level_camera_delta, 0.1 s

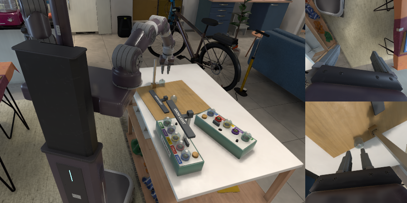R 131 676 1311, -1 99 16, -100 0 -6, 29. L -657 509 1198, 0 100 0, -98 0 22, 94. Base. Camera 803, 4 58 81, 100 -6 0

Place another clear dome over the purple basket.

R489525518501497500500 L500500500 B500500500
